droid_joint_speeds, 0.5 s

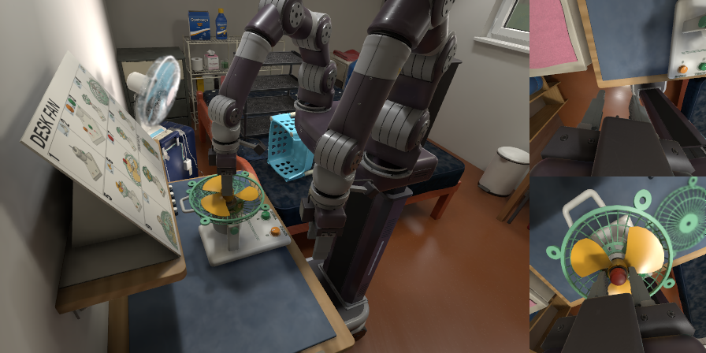R joints -29 29 29 85 0 38 45, 428 13 243, -1 -1 -100, -28 -96 1, 39. L joints 25 2 36 114 0 28 -43, 319 311 283, -1 0 -100, -31 -95 1, 45. Torso joints 805. Base. Camera 605 650 754, -34 -74 -58, -93 37 6

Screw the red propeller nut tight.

[0.00, -0.02, 0.01, 0.02, 0.00, -0.03, -2.08, 0.59, 0.00, 0.00, 0.00, 0.00, 0.00, 0.00, 0.00, 0.52, 0.000, 0.000, 0.000, 0.000]
